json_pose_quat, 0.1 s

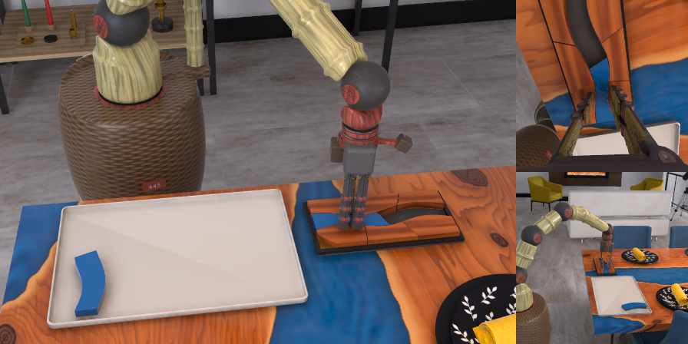R 674 280 828, 0 0 -100, 92 -39 0, 35. Base. Camera 1505 -245 1678, -73 30 -62, 37 93 1
{"arm": {"position": [0.674, 0.280, 0.828], "rotation": [0.000, 0.833, 0.553, -0.001], "gripper": 0.035}, "base": [0.000, 0.000, 0.000]}

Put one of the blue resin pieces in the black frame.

{"arm": {"position": [0.673, 0.280, 0.840], "rotation": [0.002, 0.831, 0.557, 0.004], "gripper": 0.068}}
